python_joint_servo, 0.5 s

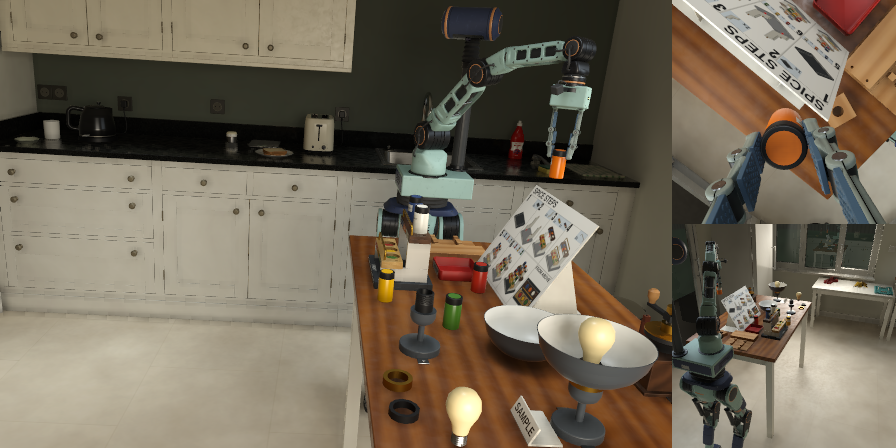R joints -23 41 14 41 -14 96 66, 581 275 378, 7 -5 -100, -57 -82 0, 38. Torso joints 411. Base. Camera 2252 -394 624, -96 2 -29, 1 100 6
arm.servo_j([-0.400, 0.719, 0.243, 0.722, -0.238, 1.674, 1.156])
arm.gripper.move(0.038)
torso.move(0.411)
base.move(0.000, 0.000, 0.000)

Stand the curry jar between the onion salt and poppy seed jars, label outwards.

arm.servo_j([-0.099, 0.574, 0.278, 1.002, -0.202, 1.508, 0.632])
arm.gripper.move(0.030)
